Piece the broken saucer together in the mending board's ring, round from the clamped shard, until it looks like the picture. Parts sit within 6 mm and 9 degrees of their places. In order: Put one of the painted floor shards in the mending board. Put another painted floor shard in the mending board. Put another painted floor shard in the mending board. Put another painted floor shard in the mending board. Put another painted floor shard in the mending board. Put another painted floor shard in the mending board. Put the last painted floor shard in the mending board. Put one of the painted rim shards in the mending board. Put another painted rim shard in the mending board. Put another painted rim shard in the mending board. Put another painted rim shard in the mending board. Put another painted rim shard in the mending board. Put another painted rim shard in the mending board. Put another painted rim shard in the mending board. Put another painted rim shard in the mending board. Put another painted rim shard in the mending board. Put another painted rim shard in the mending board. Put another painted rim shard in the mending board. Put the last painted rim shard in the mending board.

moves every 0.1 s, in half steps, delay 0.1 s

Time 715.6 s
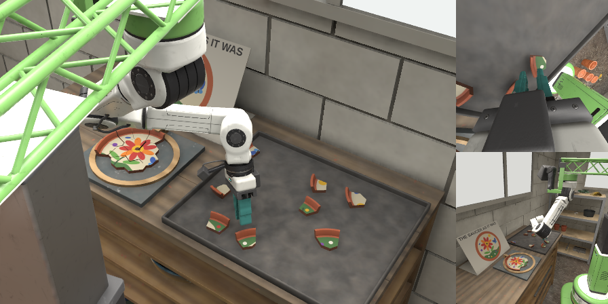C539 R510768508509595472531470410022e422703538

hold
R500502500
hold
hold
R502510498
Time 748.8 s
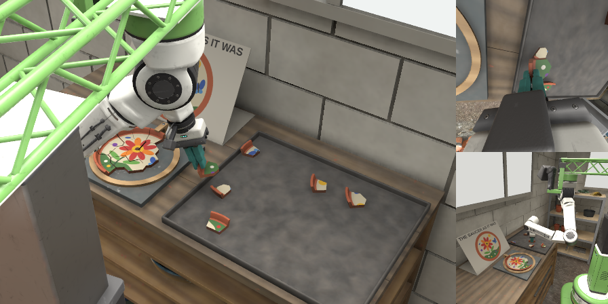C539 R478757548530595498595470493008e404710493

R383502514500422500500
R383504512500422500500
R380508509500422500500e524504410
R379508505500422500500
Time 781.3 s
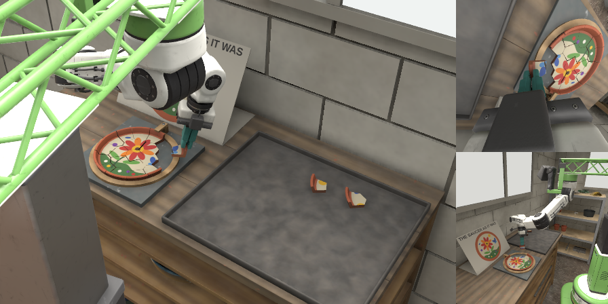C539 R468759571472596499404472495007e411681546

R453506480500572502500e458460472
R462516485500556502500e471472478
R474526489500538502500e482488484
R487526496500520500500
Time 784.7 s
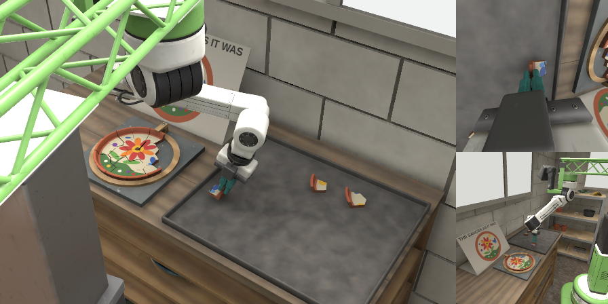C539 R497770540473595514416470544007e436694555

R500510498
R500512500
R500512500
R500510500
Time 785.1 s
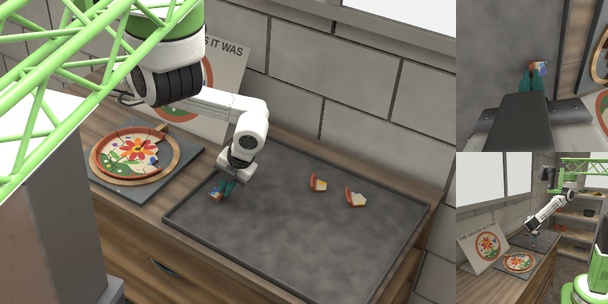C539 R497772540473595514416470544007e436695555

R500510500
R500510500
R500508500
R500500500
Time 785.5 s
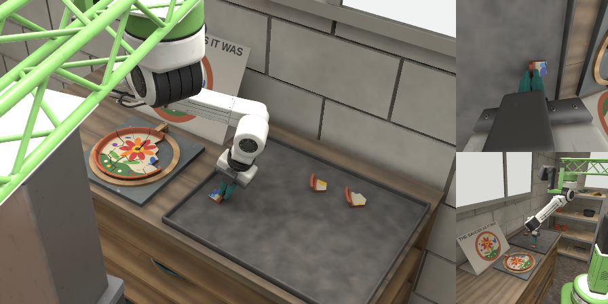C539 R497774540473595514416470544007e436695555

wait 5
R500500500500500500512
hold
hold
hold
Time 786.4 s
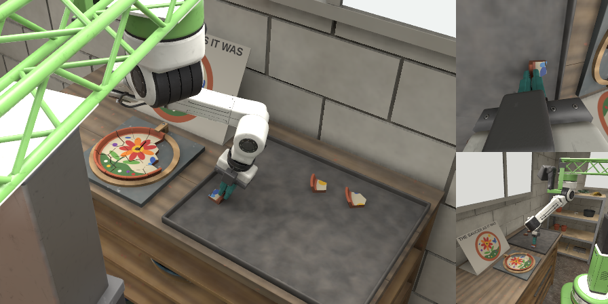C539 R497774540473595514416470544007e436695555

hold
hold
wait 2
R500494498
R502486498
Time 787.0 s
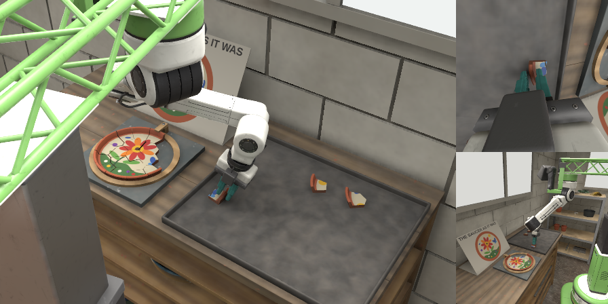C539 R497774540473595514416470544019e436695555

R508474497
R509466495
R507472495
R506482497
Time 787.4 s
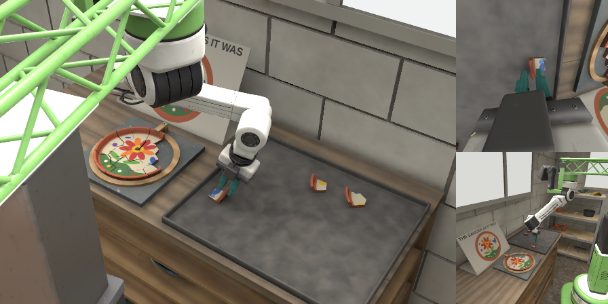C539 R498769539473595514416470544019e437694556

hold
hold
hold
R498504498500500500503
R496510499
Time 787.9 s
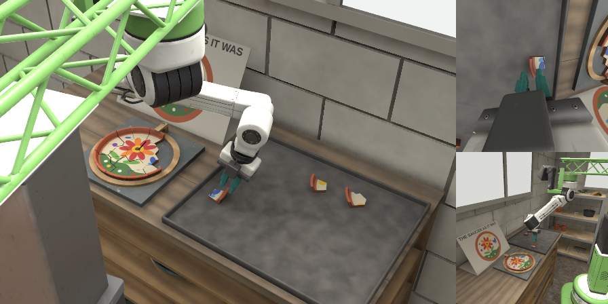C539 R499767539473595514416470544019e438694557

R496514499
R496512499
R498506500
R500502500
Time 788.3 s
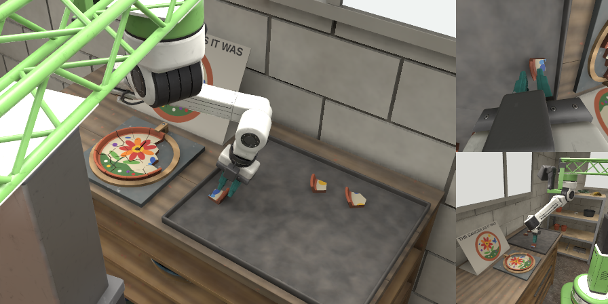C539 R498770538473595514416470544022e437694556

hold
hold
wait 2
R496510501
R494520503
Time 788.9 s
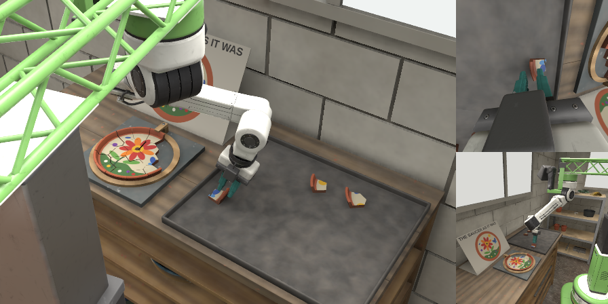C539 R498770539473595514416470544022e437694556

R494520503
R496518503
R496514503
R496510503
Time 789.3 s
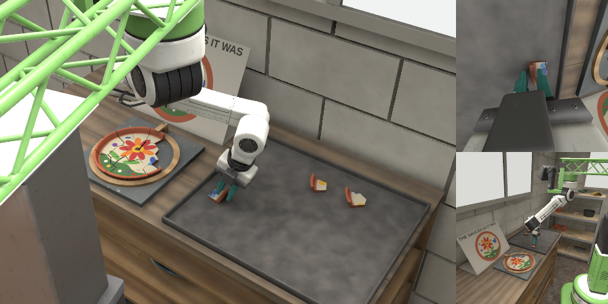C539 R497774539473595514416470544022e437695555

hold
hold
R500500498500500500478
hold
hold
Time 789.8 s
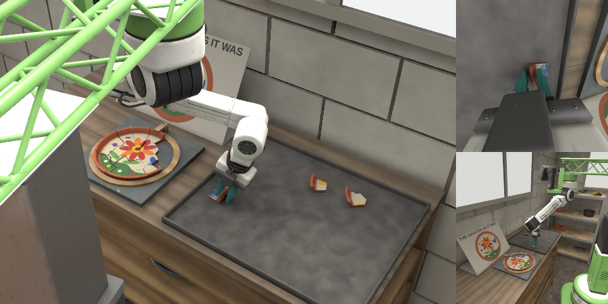C539 R497776539473595514416470544022e436695555

hold
hold
hold
hold
